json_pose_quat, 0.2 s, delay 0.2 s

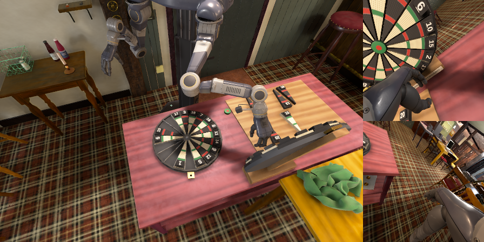R 335 -266 184, 0 0 -100, 100 0 0, 96, tips 15 -12 123, 21 106 124, 4 106 125, -13 107 122, -28 104 102. L 359 622 102, 0 0 -100, -68 -73 0, 37, tips 15 -21 124, 23 -72 126, 6 -73 126, -10 -40 66, -21 -39 59. Base. Camera 904 545 887, -49 -31 -82, -50 87 -3
{"right": {"position": [0.335, -0.266, 0.184], "rotation": [0.001, -0.707, -0.707, 0.000], "gripper": 0.096, "thumb": [0.015, -0.012, 0.123], "index": [0.021, 0.106, 0.124], "middle": [0.004, 0.106, 0.125], "ring": [-0.013, 0.107, 0.122], "little": [-0.028, 0.104, 0.102]}, "left": {"position": [0.359, 0.622, 0.102], "rotation": [0.002, 0.931, -0.364, 0.001], "gripper": 0.037, "thumb": [0.015, -0.021, 0.124], "index": [0.023, -0.072, 0.126], "middle": [0.006, -0.073, 0.126], "ring": [-0.010, -0.040, 0.066], "little": [-0.021, -0.039, 0.059]}, "base": [0.000, 0.000, 0.000]}

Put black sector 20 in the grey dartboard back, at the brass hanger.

{"left": {"position": [0.288, 0.686, 0.098], "rotation": [0.003, 0.927, -0.376, 0.001], "index": [0.024, -0.073, 0.126]}}
